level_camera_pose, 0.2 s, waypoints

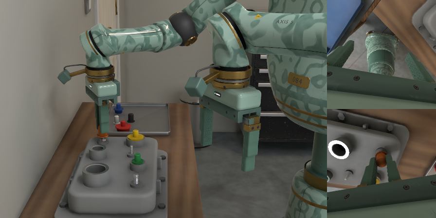R -148 421 1089, 1 100 1, -41 0 91, 20. L 113 334 753, 0 100 0, -49 0 87, 110. Base. Camera 525, 0 33 95, 100 -1 0
R463605522501600501459500591020 L528584438500600500451500587110 B500500500

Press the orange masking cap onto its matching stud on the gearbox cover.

R463608522501600501459500591000
